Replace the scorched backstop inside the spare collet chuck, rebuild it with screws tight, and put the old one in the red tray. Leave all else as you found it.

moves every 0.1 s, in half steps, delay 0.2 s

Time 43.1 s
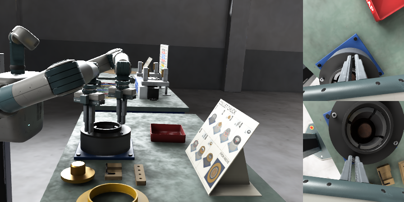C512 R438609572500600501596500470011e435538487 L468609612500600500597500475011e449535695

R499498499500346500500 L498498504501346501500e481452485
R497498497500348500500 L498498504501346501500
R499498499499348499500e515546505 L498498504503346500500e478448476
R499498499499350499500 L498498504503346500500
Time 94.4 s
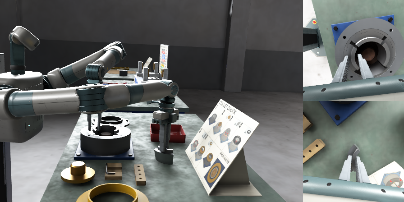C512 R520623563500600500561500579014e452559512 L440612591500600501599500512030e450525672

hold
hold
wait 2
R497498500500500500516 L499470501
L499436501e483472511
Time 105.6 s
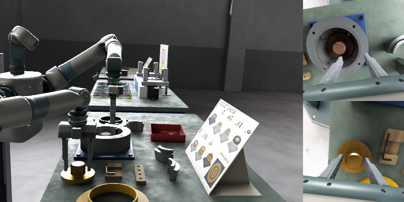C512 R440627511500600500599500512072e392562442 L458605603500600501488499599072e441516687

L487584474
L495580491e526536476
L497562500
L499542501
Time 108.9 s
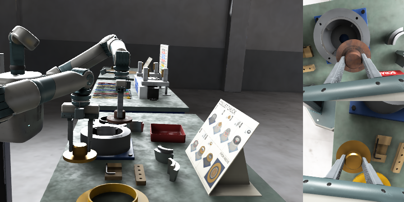C512 R441608519499600500599501512054e397553446 L470597606499600501488499599054e442517684

R518454641500500497500e601438603 L604494589e510536534
R518460644e599444610 L601498589e514538527
R517468645e594452617 L604500589e515540522
R517472645e588458622 L601504589e518540513
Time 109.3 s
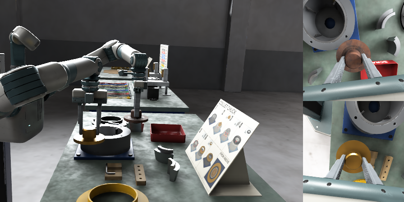C512 R445600541499600500599501512054e413541461 L488599621499600500488499599054e443523692

R517478645e581464626 L603504588e518542505
R518480644e574468630 L603504588e521542497
R518482644e565474633 L603504585e525542485
R518484638e558480631 L601504583e526544476
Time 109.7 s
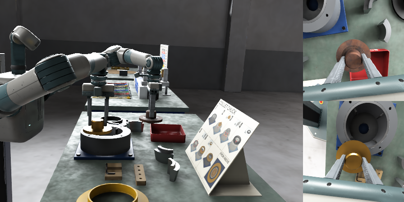C512 R449598566499600500599501512054e429534481 L507603636499600500488500599054e446531696

R514492615e545490611 L589500573500500497500e528540469
R509500584e532498582 L571496559e525534466
R504498545e518502546 L542488534e518522472
Re508502520 Le512510478
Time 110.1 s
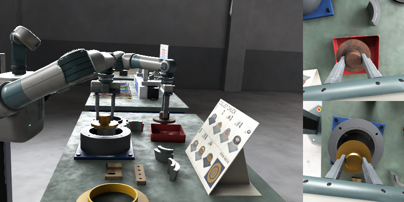C512 R453599588499600499599501512054e439530503 L524607651499600500488500599054e450538695

hold
R494482497
hold
hold
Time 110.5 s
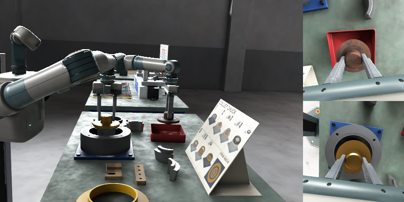C512 R453600592500600500599500512054e441530508 L528607654499600500488500599054e452541693

hold
hold
R493482495 L492478494
R492482494
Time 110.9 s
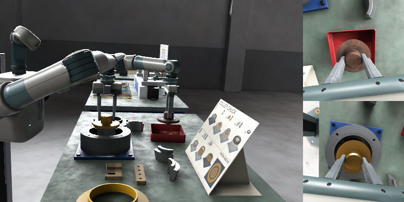C512 R453600592500600500599500512054e441530508 L529607654499600500488500599054e452540693

L492478494
hold
hold
hold
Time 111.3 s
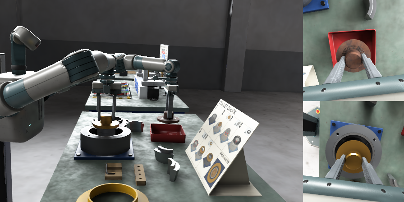C512 R453600592500600500599500512054e441530508 L528607653499600500488500599054e451540693

R494506497e506512500 L493504498e506512492
R494528497e511524500 L493528498e510522496
R494550497e517534501 L493556498e513536499
R496558498e518538502 L496564498e514540498
R494556500e517538504 L494554500e513536496
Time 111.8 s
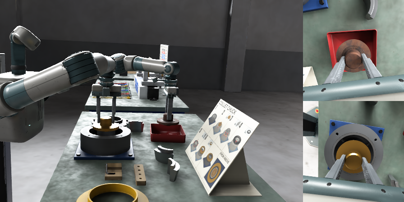C512 R453605592500600500599500512054e442532508 L528611653500600500488500599054e452541693

R493550498e517536504 L494534500e510526493
R493534498e511528503 L493516498e509518492
R494522497e508520503 L492506497e509514489
R494514497e507516502 L493500498e508512488
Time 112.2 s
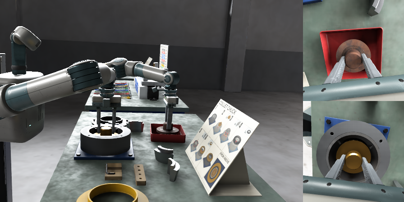C512 R453617592500600500599500512054e445538508 L528623653499600500488500599054e453547695

R496508498e506514503 Le508508488
R494502497e504510502 L496484498
Re501504501
R496486498
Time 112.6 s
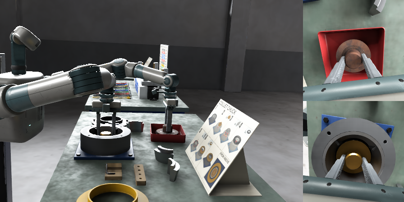C512 R453622592500600500599500512054e446542508 L528626653500600500488500599054e453549695

hold
hold
R496496498500500500518 L494496497500500500518
L494494497
R494498497
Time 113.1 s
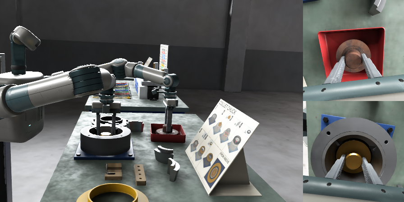C512 R453623592500600500599500512055e446542508 L528626653500600500488500599054e453549695

R497496497e499496501 L497496500
R500468497 L499478501
R503436494 L494450503e496476490
R521414478 L468428510e481458515
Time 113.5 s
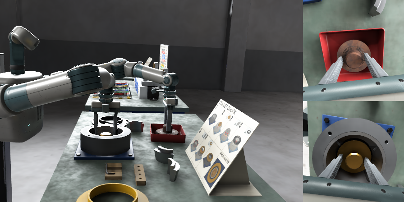C512 R453622592500600500599500512072e446542508 L528625653500600500488500599072e453549695

R544414456 L437426520e466450545
R579440430 L402444533e447456581
R606472408500500500460 L381468542500500500460e434464602
R622496393500502500460 L366484547500500500460e426476609
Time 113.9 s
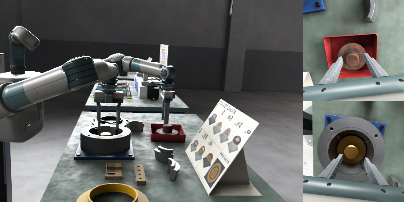C512 R458608588500600500599500512072e443536505 L522614655500600500488500599072e450542698

R628504388499502499473 L362490548500500503460e422484607
R628506388 L359490548e422492599
R628506388 L368494546e426496588
R628508388 L394506535
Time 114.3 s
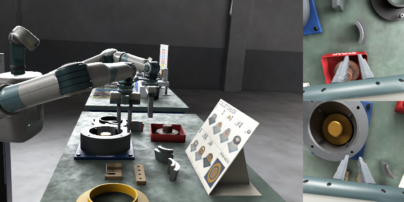C512 R478607570499600501599501512030e440540495 L500611663501600500488500599030e437536717

R629506386 L428518523
R629508386 L461518511
R629506386
R625506390
